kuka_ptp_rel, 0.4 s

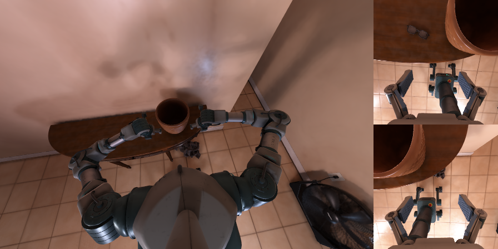R joints 76 49 -87 130 -117 85 -100, 407 -158 995, 26 4 -96, 1 -100 -4, 96. L joints 54 42 -62 129 55 -103 75, 407 152 1000, 26 0 -96, 3 -100 1, 96. Torso joints 446. Base. Head -10 62. Camera 55 -11 1730, 46 -8 -89, -17 -99 0

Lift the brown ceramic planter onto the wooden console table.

END
